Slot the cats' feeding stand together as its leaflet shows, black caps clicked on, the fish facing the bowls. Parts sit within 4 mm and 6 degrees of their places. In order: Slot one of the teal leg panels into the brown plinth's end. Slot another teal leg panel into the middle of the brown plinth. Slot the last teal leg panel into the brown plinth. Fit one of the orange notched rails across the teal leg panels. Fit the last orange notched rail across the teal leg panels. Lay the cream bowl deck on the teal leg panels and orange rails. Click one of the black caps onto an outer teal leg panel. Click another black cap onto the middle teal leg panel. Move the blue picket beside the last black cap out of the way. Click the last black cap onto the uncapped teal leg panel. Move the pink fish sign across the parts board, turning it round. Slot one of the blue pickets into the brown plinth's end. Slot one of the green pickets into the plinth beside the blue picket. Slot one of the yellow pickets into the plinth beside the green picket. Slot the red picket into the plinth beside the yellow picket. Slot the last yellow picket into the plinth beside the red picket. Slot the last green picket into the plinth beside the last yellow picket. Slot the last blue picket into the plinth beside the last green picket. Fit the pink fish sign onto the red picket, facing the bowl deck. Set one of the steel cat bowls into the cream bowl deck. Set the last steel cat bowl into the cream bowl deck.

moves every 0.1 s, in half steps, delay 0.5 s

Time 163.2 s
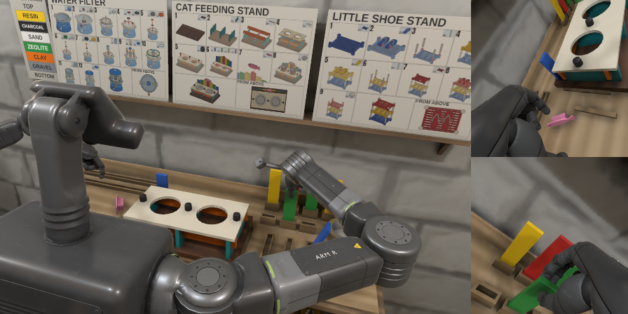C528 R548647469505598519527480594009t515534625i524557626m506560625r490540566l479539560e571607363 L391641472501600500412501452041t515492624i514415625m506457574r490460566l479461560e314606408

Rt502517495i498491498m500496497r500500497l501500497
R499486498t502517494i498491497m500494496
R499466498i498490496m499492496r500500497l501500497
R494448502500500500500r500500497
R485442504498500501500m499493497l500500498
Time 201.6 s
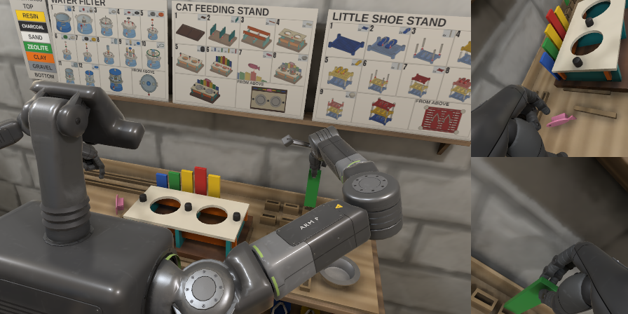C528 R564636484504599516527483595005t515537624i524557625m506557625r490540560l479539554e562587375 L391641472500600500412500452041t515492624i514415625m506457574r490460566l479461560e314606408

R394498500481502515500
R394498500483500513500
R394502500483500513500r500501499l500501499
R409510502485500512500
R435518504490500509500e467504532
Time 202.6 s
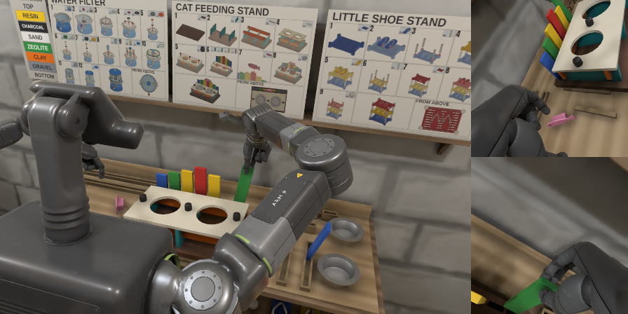C528 R510637484481597486529519594005t515537624i524557625m506557625r490542556l478541551e543581396 L391641472501600500412501452041t515492624i514415625m506457574r490460566l479461560e314606408

hold
hold
R503496497
hold
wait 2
R502496493502502499500
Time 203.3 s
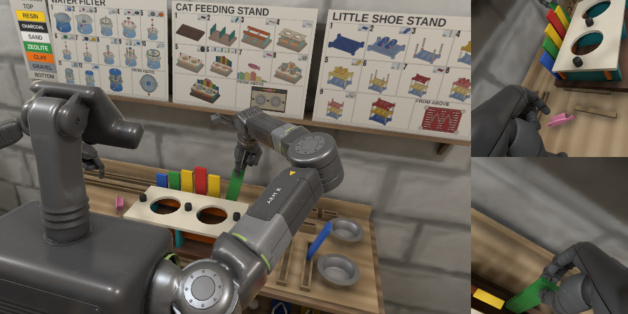C528 R506639485480597485528520594005t515537624i524557625m506557625r490543556l478541551e542581397 L391641472501600500412501452041t515492624i514415625m506457574r490460566l479461560e314606408

R502494491
R498498492502502501500
R492506494
R493510496
R496510499
R499506498
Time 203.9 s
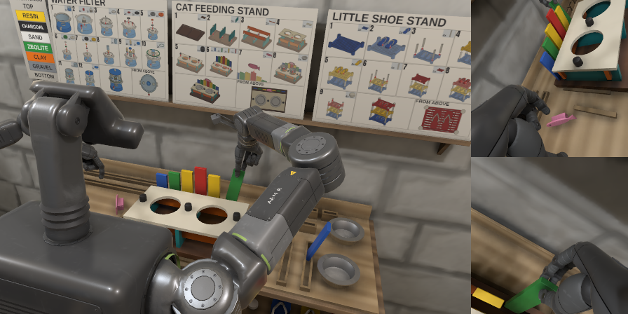C528 R507639484480597486529519594005t515537624i524557625m506557625r490543556l478541551e543580396 L391641472501600500412501452041t515492624i514415625m506457574r490460566l479461560e314606408

R502504499
R508502500
R513500501
R512498499504500499500
R506498492507500496500
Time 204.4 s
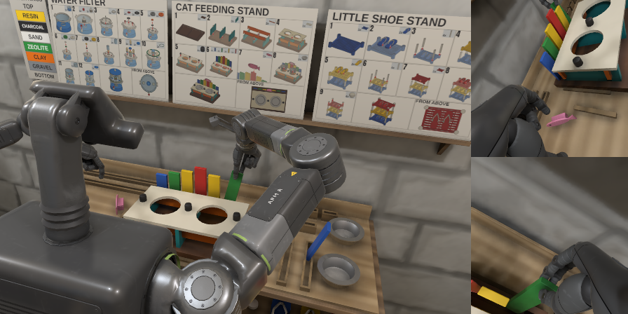C528 R505641484480597487529519594005t515537624i524557625m506557625r490543556l478541551e543581396 L391641472501600500412501452041t515492624i514415625m506457574r490460566l479461560e314606408

R494498479516500489500
R480496466524498483500e509462471
R468498461525498479500
R463502463523498477500
R464510466521498478500
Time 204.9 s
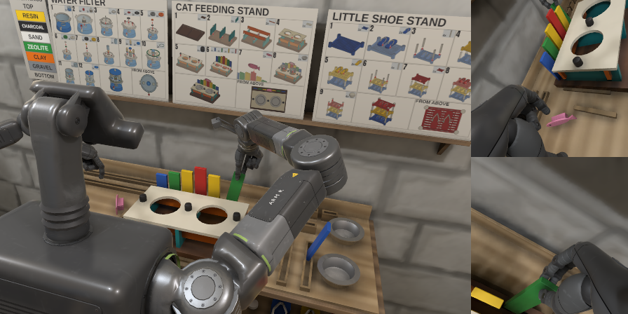C528 R507642484481598489530516594005t515537624i524557625m506557625r490543556l478541551e544581395 L391641472501600500412501452041t515492624i514415625m506457574r490460566l479461560e314606408

R469514471517498481500
R483512482511500489500
R496508493
R501504498500500500500
hold
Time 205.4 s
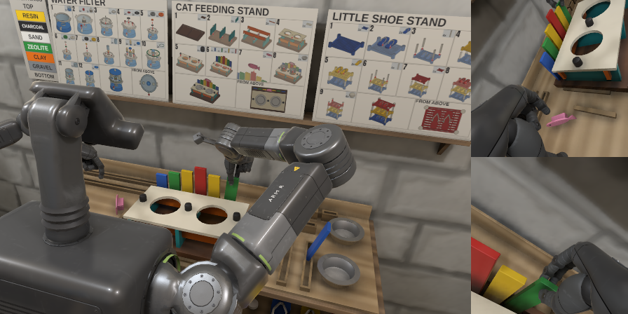C528 R500643477499600509529492595005t515537624i524557625m506557625r490543556l478541551e544573391 L391641472501600500412501452041t515492624i514415625m506457574r490460566l479461560e314606408

hold
Rt501511496i499494498m499495498
R501496498t500504499i500498499m500498499
R501494498t500499500i500501500m500501500
R501490498t500499500i500502500
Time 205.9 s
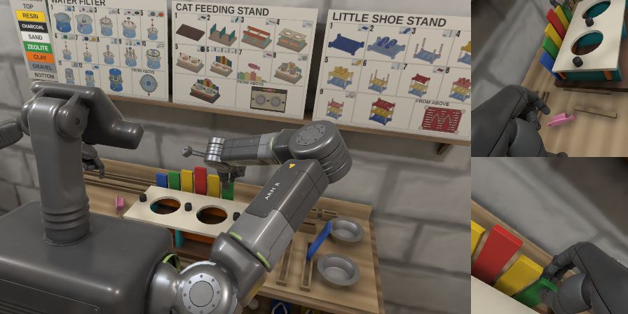C528 R498645475504599514528486595005t515536624i524557625m506557625r490543556l478541551e542573392 L391641472501600500412501452041t515492624i514415625m506457574r490460566l479461560e314606408

R501472498t500499500i500502500m500502500
R507456494502496499500t500498500i500503500m500503500e505478480
R526458482504484501500t500495500i500505500m500506500r500499501l500499501e530486459
R547474468505472503500t500493500i500507500m500507500r500499502
R562490460505464505500r500498506l500499504
R564500460507462504500r500499504e585552418
R564504462507462504500r500498507l501499506e577560419
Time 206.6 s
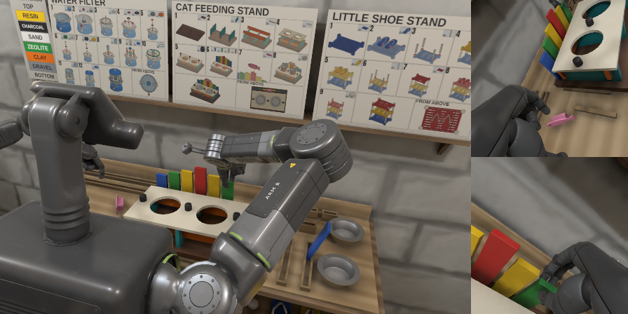C528 R498640475504599514527485595010t514534625i524559625m506559625r490543556l478541551e543570390 L391641472501600500412501452041t515492624i514415625m506457574r490460566l479461560e314606408

R562504462507460504500t501500500
R562502462507460504500r500499505l501499504e553558421
R562502462507462504500r500500502e545560423
R566504461507462504500
R564502462507460502500
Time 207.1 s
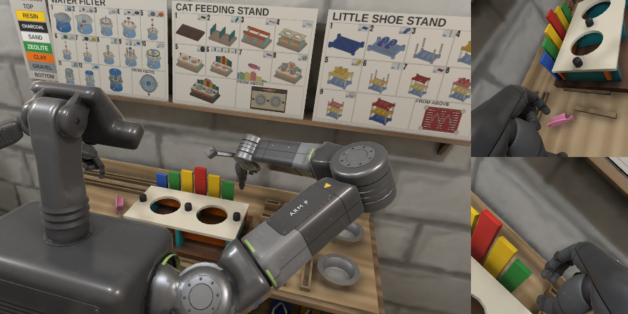C528 R512638466496598520498480598024t514527625i524566625m506566625r490541561l478540555e561579371 L391641472501600500412501452041t515492624i514415625m506457574r490460566l479461560e314606408

R562502462507460502500
R560504463507460504500
R562504462507460504500
R560502463507460504500
R560502463507460502500
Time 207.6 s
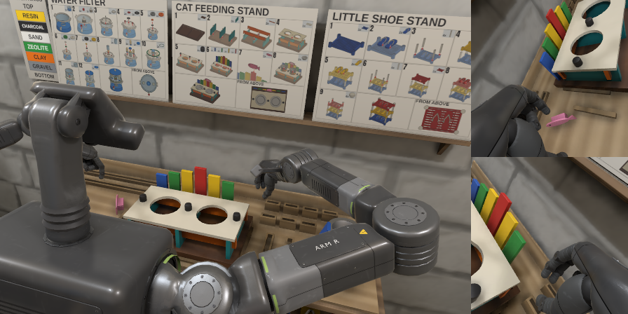C528 R528639457485596523466474590024t515527625i524566625m506566625r490540566l479539559e572593352 L391641472501600500412501452041t515492624i514415625m506457574r490460566l479461560e314606408

R558502463507460502500
R560502463509460504500e500506508
R561502465509460504500
R561502465507460502500
R559504465507460502500
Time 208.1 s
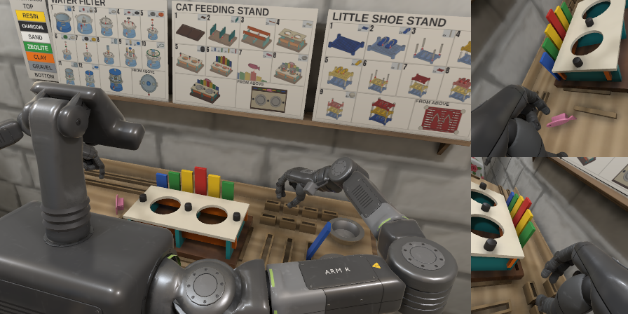C528 R543640448474594522439467572024t515527625i524566625m506566625r490540566l479539559e574604345 L391641472501600500412501452041t515492624i514415625m506457574r490460566l479461560e314606409

R559508465507460502500e492522548
R555514466505462503500e490526555
R541530474502472501500
R523540485500482500500
R508530492
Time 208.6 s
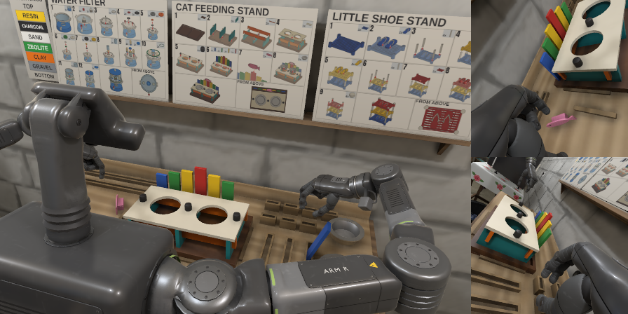C528 R559641438464591518420460544024t515527625i524566625m506566625r490540566l479539559e574606350 L391641472500600500412501452041t515492624i514415625m506457574r490460566l479461560e314606409

R501512496
hold
hold
hold
hold
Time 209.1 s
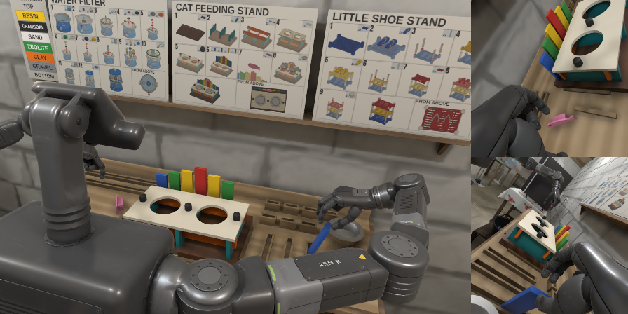C528 R568648433459590513413457525024t515527625i524566625m506566625r490540566l479539559e572611359 L391641472500600500412500452041t515492624i514415625m506457574r490460566l479461560e314606408

hold
R496498499
hold
hold
hold
R502512499t500506500i500495500m500495500
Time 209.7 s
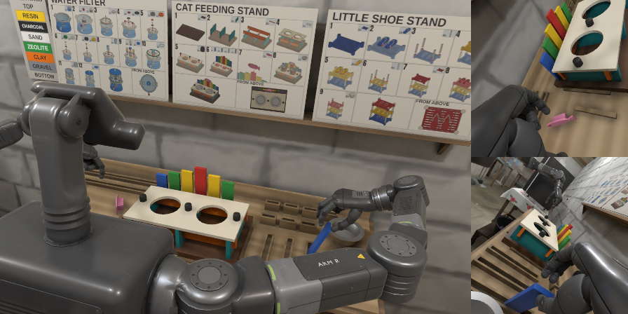C528 R568648433459590512413457525024t515527625i524566625m506566625r490540566l479539559e572611359 L391641472500600500412501452041t515492624i514415625m506457574r490460566l479461560e314606408

R502522499501498502500
R500520500t500506500i500495500m500495500e496518509
Rt500505500i500494500m500494500
Rt500505500i500495500m500495500
Rt500505500i500494500m500494500
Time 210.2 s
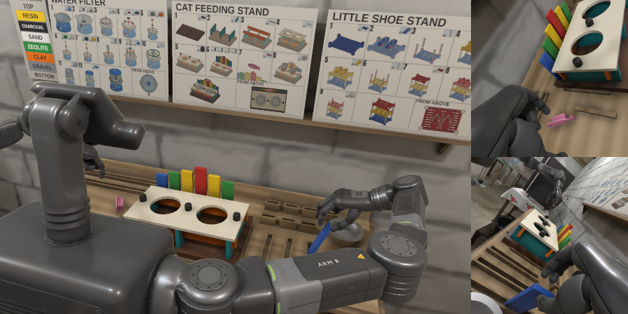C528 R568648433459590512413457525023t515528625i524566625m506566625r490540566l479539559e572611359 L391641472500600500412501452041t515492624i514415625m506457574r490460566l479461560e314606408

Rt500501500i500497500m500497500
Rt500507498i499497499m500497499
R499498498t501513495i498495497m499496497r500500497l500501498
Rt501517494i498494497m499494496l501500497
Ri499493497r500500497
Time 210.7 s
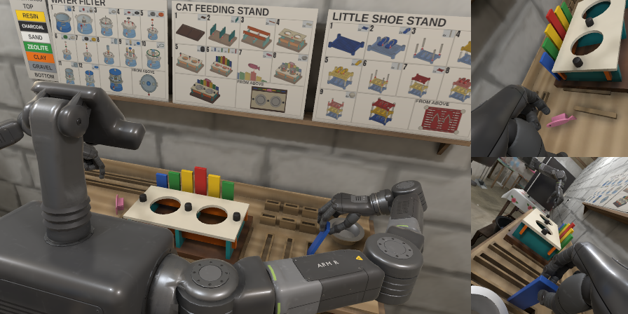C528 R568652433458590512413457524008t515535625i524558626m506558626r490540566l479539559e572614360 L391641472500600500412500452041t515492624i514415625m506457574r490460566l479461560e314606408

Ri499492498m500492497r500500497l501500498
Rr500500497l500500498
Rl500500498
R499496498t502515495i498492497r500500497l500500498
hold
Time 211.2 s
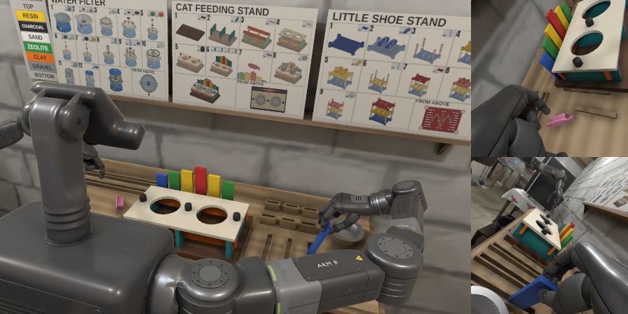C528 R568652433458590512413457524005t515537624i523557625m506557625r490540563l479539557e572613360 L391641472500600500412500452041t515492624i514415625m506457574r490460566l479461560e314606408

Rr500501497l500501498
hold
hold
R498474499r499501499l500501499
R496452499498504501500
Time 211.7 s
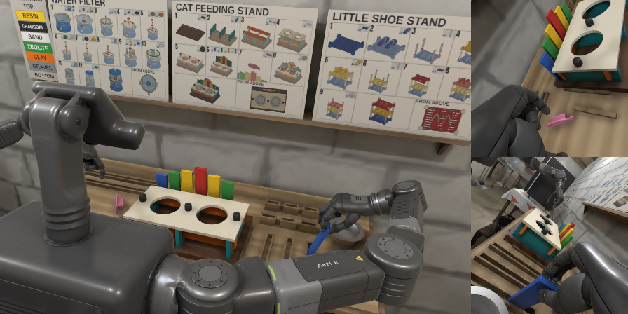C528 R568651433458590512413457524005t515537625i524557626m507557626r491540559l479539554e572613360 L391641472500600500412501452041t515492624i514415625m506457574r490460566l479461560e314606408

R484456511497516497500
R470476521495528495500r500501499l500501499
R462488527493536496500
R462490529491538496500
R461490532491540496500
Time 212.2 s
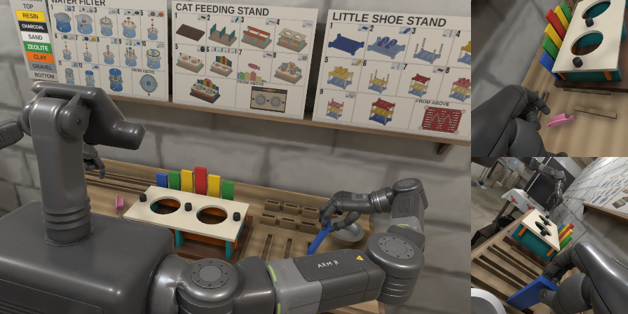C528 R568647433458590512413457525005t515536625i524556626m507557626r490541557l478541552e572612359 L391641472500600500412500452041t515492624i514415625m506457574r490460566l479461560e314606408

R459492532493540496500
R460492530493538496500
R460490530492538494500
R461490532492540494500e501482489
R461490532492540494500e500480492
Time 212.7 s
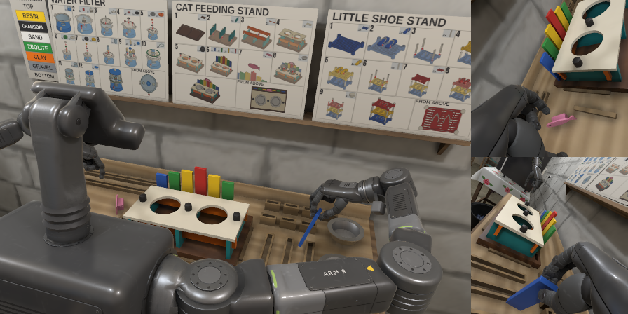C528 R560643441467593516423463553005t515536625i524556626m507557626r490542556l478542551e574610350 L391641472500600500412501452041t515492624i514415625m506457574r490460566l479461560e314606408

R461492532493540496500e499480504
R461492532493538496500
R459492532492538494500
R459490532492540494500
R459490532493540496500
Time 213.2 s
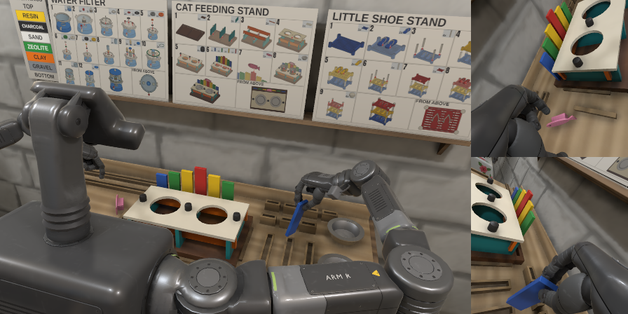C528 R550642449478596519445472578005t515536625i524556626m507557626r490542556l478542551e574607346 L391641472500600500412500452041t515492624i514415625m506457574r490460566l479461560e314606408

R461490532491540496500
R461490532491540496500
R461490532492540494500
R461490532492540494500
R462490533493538496500e471466568
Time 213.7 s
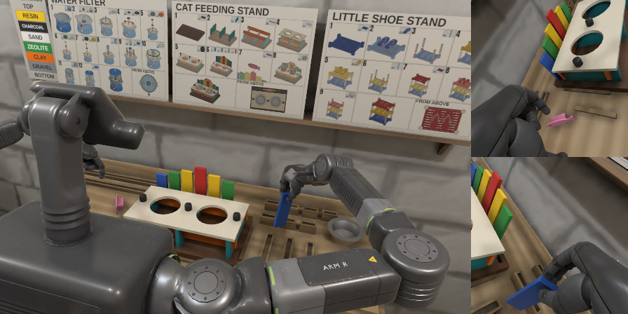C528 R541641458488598517474480594005t515536625i523556626m507557626r490542556l478542551e573601351 L391641472500600500412500452041t515492624i514415625m506457574r490460566l479461560e314606409

R462492535489538497500e462462573
R463494537484536500500
R467498540477528508500
R472502541473518516500
R478504539471510523500
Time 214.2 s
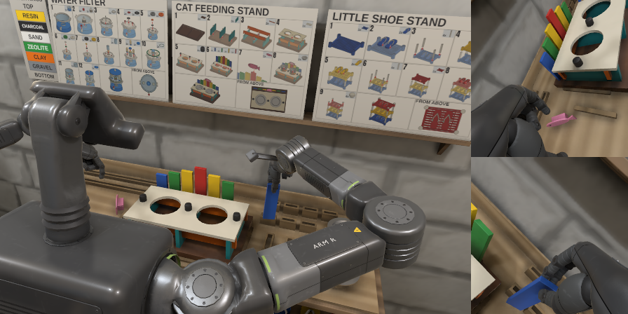C528 R531639466498599512507488599005t515536625i524556626m507557626r490542556l478542551e568593366 L391641472500600500412501452041t515492624i514415625m506457574r490460566l479461560e314606408

R479508535473506524500
R477516529479502520500
R475522521485500514500
R484516511
hold
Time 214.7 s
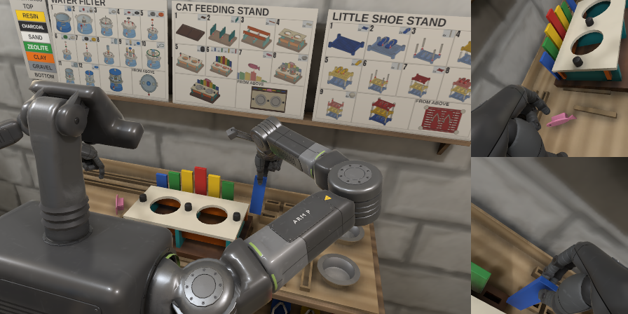C528 R522639476490599492528511595005t515536625i523556626m507557626r490542556l478542551e556589385 L391641472501600500412501452041t515492624i514415625m506457574r490460566l479461560e314606408

hold
hold
hold
hold
hold
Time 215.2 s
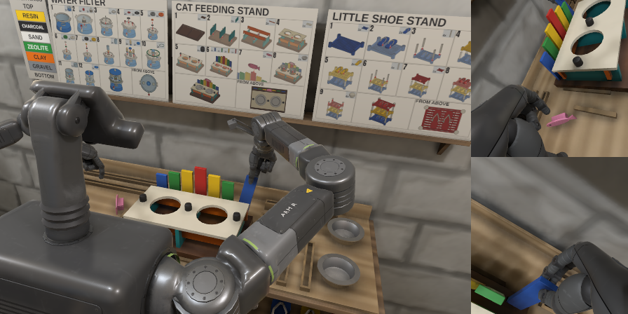C528 R517643481479596480527525593005t515536625i523556626m507557626r490542556l478542551e550592393 L391641472501600500412501452041t515492624i514415625m506457574r490460566l479461560e314606408

R503498497
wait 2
R501498498498500501500
hold
Ri499493498m499492496r500501500
R501498496502502499500
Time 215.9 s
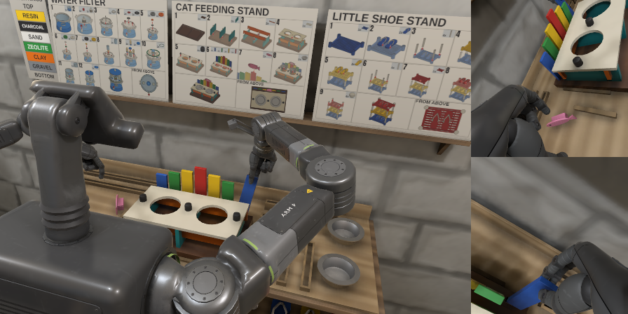C528 R518643481479596481527525593005t515536625i523556626m507557626r490542556l478542551e551592393 L391641472501600500412501452041t515492624i514415625m506457574r490460566l479461560e314606408

R500498492504504499500
R497500490506504498500
R492504494
R491508496
R493510498
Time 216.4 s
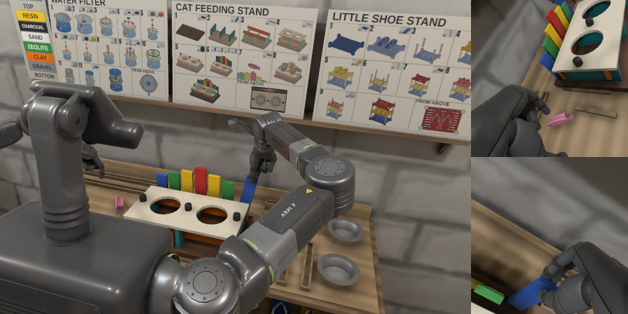C528 R518643481479596480527525593005t515536625i524557626m506557625r490543556l478542551e551592393 L391641472501600500412501452041t515492624i514415625m506457574r490460566l479461560e314606408

R498508499
R501506498
R506504498
R511502501
R511498501e498494501
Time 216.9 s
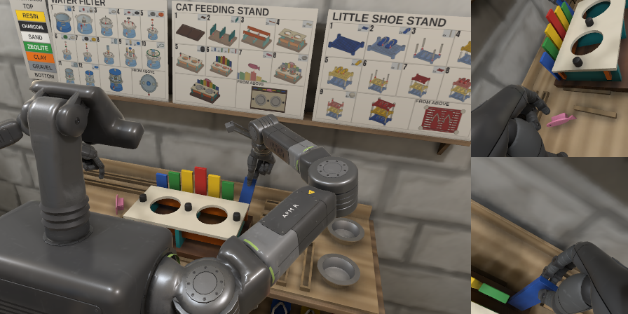C528 R516645480479596483529523593005t515536625i524557626m506556625r490543556l478542551e551592392 L391641472501600500412501452041t515492624i514415625m506457574r490460566l479461560e314606408

R510498497504500499500
R503496487511500495500
R491498474522500488500
R478498465526498480500
R468502465525496477500
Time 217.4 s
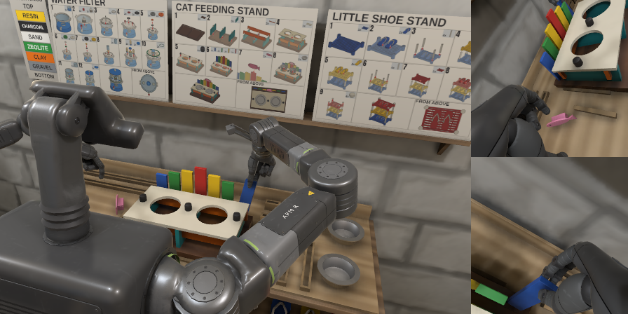C528 R517646480479596483529523593005t515536625i524557626m506556625r490543556l478542551e551592392 L391641472501600500412501452041t515492624i514415625m506457574r490460566l479461560e314606408

R465508470522498475500
R470512473519498478500
R478514479515498486500
R490510488509500493500
R500506494
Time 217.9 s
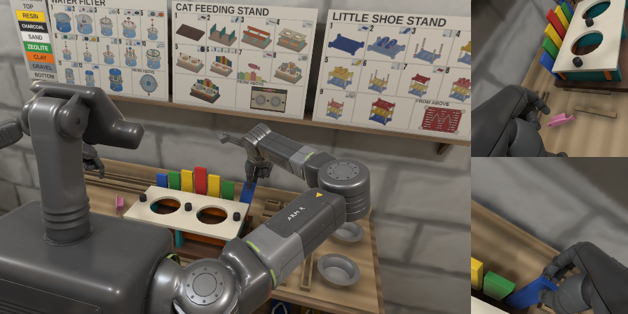C528 R514646475492600499529503596005t515536625i524556626m506557625r490543556l478542551e556589386 L391641472501600500412501452041t515492624i514415625m506457574r490460566l479461560e314606408

hold
R501502498498500501500
hold
hold
Li501499500
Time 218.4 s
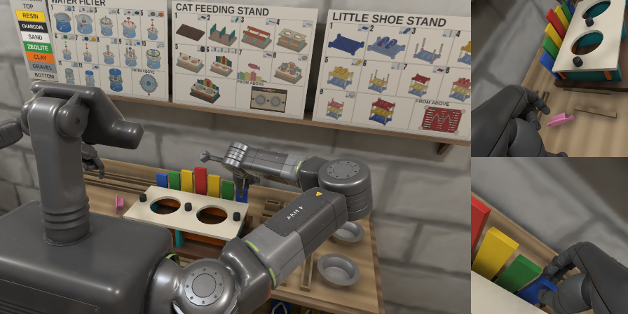C528 R510649472503599511528489595005t515536625i524557626m506557625r490543556l478542551e556589386 L391641472501600500412501452041t515492624i514415625m506457574r490460566l479461560e314606408

Lt500502501i502496501m500500505
Lt500508501i504490501m499498521
Lt500515500i506484500m499477542
Lt500517498i506484498m500445545
Li505490498m501446530
Li503496499m501461510
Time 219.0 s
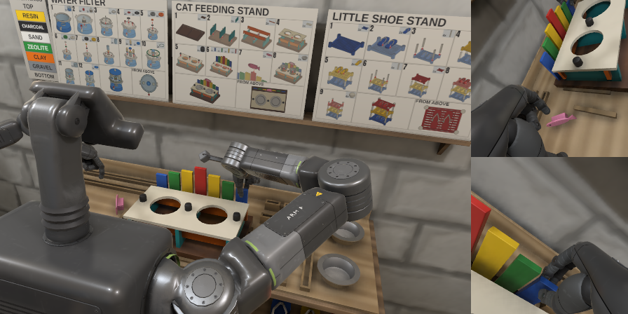C528 R510649472503599510528489595005t515536625i524557626m506556625r490543556l478542551e556589386 L391641472501600500412501452042t515493624i515414626m506457575r490460566l479461560e314606408

Lm501481500
hold
Rt501511497i499494498m500495498 L502500499t500498501i500503501m500503500
R501500498t500504499i500498499m500498499 L511512509500504500500t500493501i500510501m500511500
Rt500499500i500501500m500501500 L521528523500510500500t500489501i500512501m500511500
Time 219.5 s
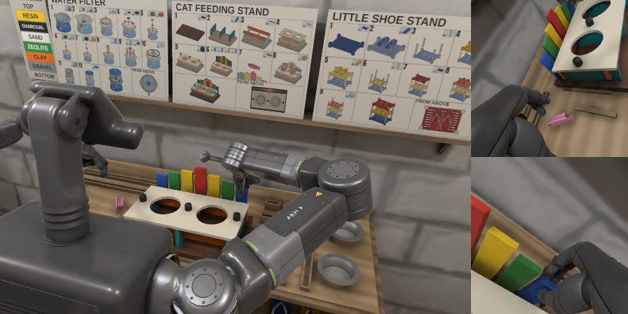C528 R510649472503599510528490595005t515536625i524557626m506556625r490543556l478542551e556589386 L391641472501600500412501452096t515511623i523396625m506403626r490460566l479461560e314606408

R501498498t500499500i500502500 L532548539500516500500t500487501i500511500m500511500
R501494498t500498500i500502500m500502500 L538560548501518502500i500510500m500512500
R501480498t500498500i500503500m500502500e499484496 L543566552500520500500i500511500m500512500
R505464495500498500500t500495500i500506500m500506500r500499501l500499501 L543566550500520500500t500497498i500510499m500512499
R512458482500488500500t500493500i499508500m500508500r500498504 L537566544502518499500t500492499i500510499m500512499
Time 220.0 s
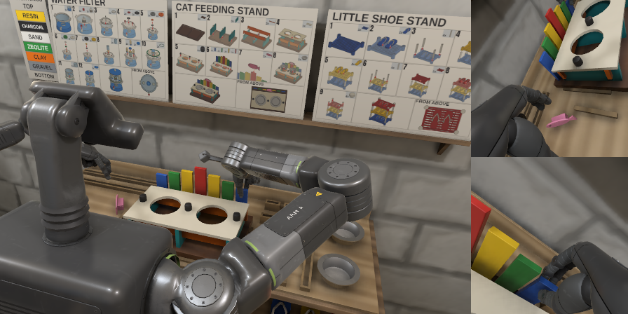C528 R510649472503599510528490595007t515535625i524557626m506557625r490543556l478542551e556589386 L393644474501600500411501455088t515507624i523404626m506404626r490460566l479461560e316606411

R522462467500476500500m500506500r500499504l501498505 L530564535502516499500t500490500i500510500m500505500
R531476456498468499500r500499507l500499503 L520554521t500489500i500505500m500505500
R538488450496464499500i500501500r500499505l501499506 L511544509502504501500t500494500i500501500m500499500
R538496448496462499500r500499505 L502526501i500501500m500504500r500500499
R536498449496462499500r500500502l501499504 Lm500501500r499500500e503496503
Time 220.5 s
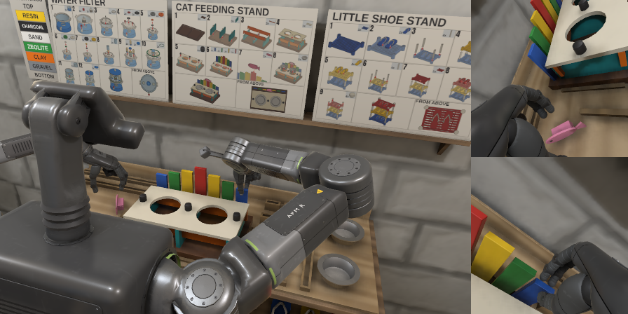C528 R511644471503600510525490596018t515530625i524563626m506563625r490542557l478541552e557586384 L402661488500600499404500471058t515494624i523420625m506422625r490460566l479461560e327611425

R536498451496462499500t500501500r500500502l500500502 Lt500496500r499500500
R536498451496464499500l500500501 Lt500495500i500502500m500501500r500500499
R536498451498462499500e522518438 Lt500498500i500501500m501500500r501500500
R536498451498462499500 Lt500498500i500501500m500501500
R536498451496462499500 Lm500499500
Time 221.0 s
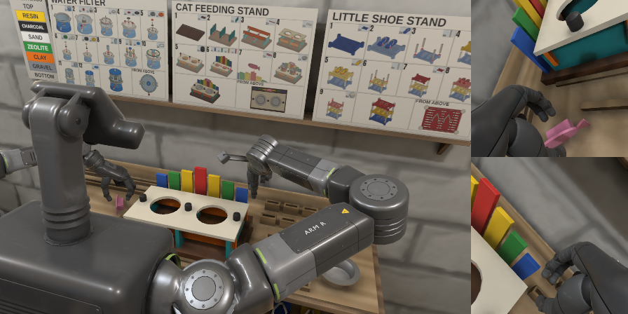C528 R519641459501600507494493600025t515527625i523567626m506566626r490540565l479539558e567590367 L405671491500600500403500475043t515484624i523426625m506427625r490460566l479461560e331614429

R536498451496462499500
R536498451496462499500 Li500499500
R534498451496462499500
R534498451496464499500
R532496452498464499500
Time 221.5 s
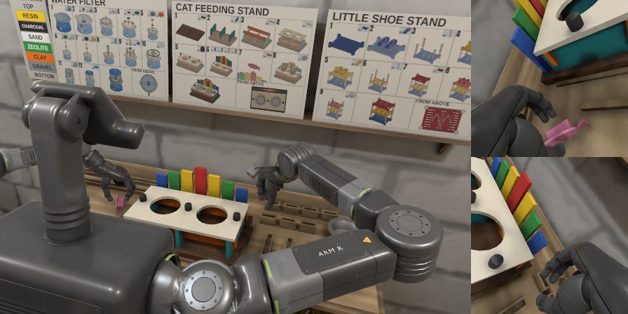C528 R528641446500600505462496592024t515528625i523567626m506566626r490540566l479539559e572595352 L405671491500600500403500475038t515480624i523427625m506427625r491460566l479461560e331614429

R527496462498470499500
R519498472498478499500
R512500482498488499500
R504498493
hold
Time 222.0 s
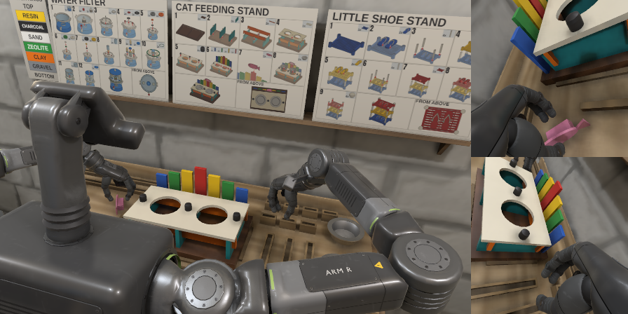C528 R537641434500600502434499575024t515528625i523567626m506566626r490540566l479539559e574600342 L405671491500600500403500475039t515480624i523426625m506426625r491460566l479461560e331614429

hold
hold
hold
hold
R498498499
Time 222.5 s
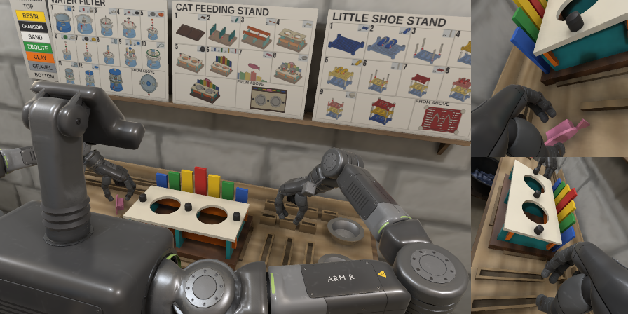C528 R540640430500600500427500568024t515528625i523567626m506566626r490540566l479539559e574601341 L405671491500600500403500475039t515480624i523426625m506426625r491460566l479461560e331614429

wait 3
L500510500499500498500t500495500i500505500m500505500
L500522500
R498498499 L500528500t500495500m500505500
L500526500t500496500i500505500m500505500
Lt500496500i500505500m500505500
L498504499t500496500m500505500
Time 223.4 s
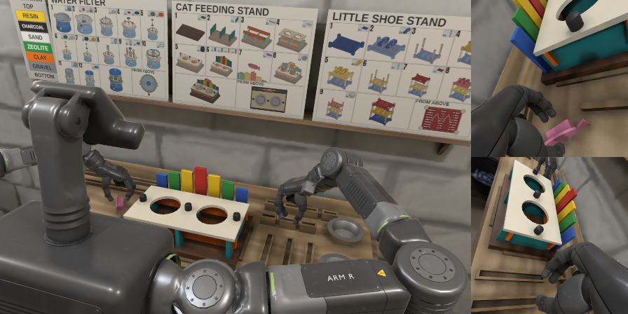C528 R540640430500600500427500568024t515528625i523567626m506566626r490540566l479539559e574601341 L405671491500600500403500475037t515479624i523427625m506427625r491460566l479461560e332614429

Lt500495500i500505500m500505500
Lt500498500i500505500m500505500
L499498498i500501500m500501500
Lt500493498i500502499m500502499r499500499l500500499
R499498498 Lt501486496i499503498m500504497r500500497l500500497
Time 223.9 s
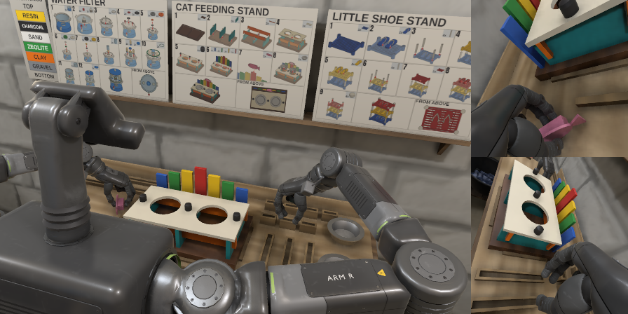C528 R540640430500600500427500568024t515528625i523567626m506566626r490540566l479539559e574601341 L405677491501600500403501475022t515472625i523435625m506435625r491460566l479461560e332616429

Lt501484495i499506498m500506497l501500497
Lt501486496r500500497
L499484498t501486496i499508498m499508497r500500497l501499497
L501460498
L513434496501494498500r500500497
